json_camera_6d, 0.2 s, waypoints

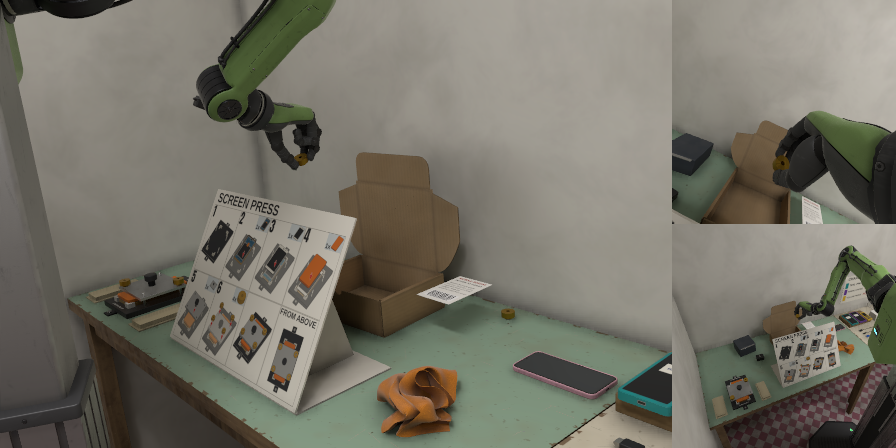R -63 -118 1232, 25 75 61, 68 -59 44, 16, tips 15 31 124, 24 62 125, 6 62 125, -10 42 56. Base. Camera 528, -10 -96 -26
{"arm": {"position": [-0.063, -0.118, 1.232], "rotation": [-0.693, -0.300, 0.656, 0.676, -0.589, 0.444], "gripper": 0.016, "thumb": [0.015, 0.031, 0.124], "index": [0.024, 0.062, 0.125], "middle": [0.006, 0.062, 0.125], "ring": [-0.010, 0.042, 0.056]}, "base": [0.000, 0.000, 0.000]}

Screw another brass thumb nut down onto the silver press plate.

{"arm": {"position": [-0.064, -0.119, 1.232], "rotation": [-0.692, -0.300, 0.657, 0.676, -0.589, 0.443], "gripper": 0.001, "thumb": [0.018, 0.050, 0.118], "index": [0.022, 0.051, 0.122], "middle": [0.005, 0.053, 0.121], "ring": [-0.010, 0.041, 0.056]}, "base": [0.020, 0.001, 0.122]}
